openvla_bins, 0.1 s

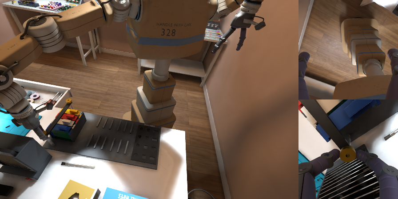R -454 145 582, -11 68 73, 69 58 -44, 24, tips 0 -21 146, 0 19 146. L 351 -227 615, -11 68 72, -92 21 -33, 126, tips 0 75 146, 0 -74 147. Base. Camera 689, 11 -68 -72

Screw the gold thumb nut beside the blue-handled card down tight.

128 128 128 134 97 97 61 128 128 128 128 128 128 128 128 128 128 128 128 255 128 128 128 128 128 128 128 128 128
